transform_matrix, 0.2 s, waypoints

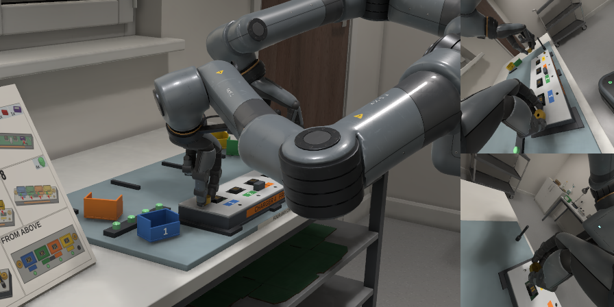R 486 -80 108, 0 0 -100, -85 -53 0, 17, tips 17 30 123, 25 64 124, 6 65 125, -14 43 56. L 489 200 67, 2 -2 -100, -26 97 -3, 17, tips 17 -29 124, 25 -63 125, 6 -62 125, -14 -43 56. Base. Camera -139 1297 476, 45 -85 -26, -88 -48 4
right matrix: 0.532 -0.847 0.001 0.486 -0.847 -0.532 0.003 -0.080 -0.002 -0.003 -1.000 0.108; gripper: 0.017; thumb: 0.017 0.030 0.123; index: 0.025 0.064 0.124; middle: 0.006 0.065 0.125; ring: -0.014 0.043 0.056
left matrix: -0.966 -0.257 0.016 0.489 -0.257 0.966 -0.023 0.200 -0.010 -0.026 -1.000 0.067; gripper: 0.017; thumb: 0.017 -0.029 0.124; index: 0.025 -0.063 0.125; middle: 0.006 -0.062 0.125; ring: -0.014 -0.043 0.056
base: 0.000 0.000 0.000

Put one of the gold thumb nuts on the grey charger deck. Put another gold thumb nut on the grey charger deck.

right matrix: 0.705 -0.709 -0.002 0.483 -0.709 -0.705 0.003 -0.086 -0.004 -0.001 -1.000 0.078; gripper: 0.003; thumb: 0.018 0.038 0.121; index: 0.025 0.058 0.123; middle: 0.006 0.059 0.122; ring: -0.013 0.041 0.058
left matrix: -0.966 -0.256 0.016 0.490 -0.257 0.966 -0.022 0.200 -0.010 -0.026 -1.000 0.066; gripper: 0.003; thumb: 0.018 -0.043 0.120; index: 0.024 -0.056 0.123; middle: 0.006 -0.057 0.122; ring: -0.013 -0.042 0.056
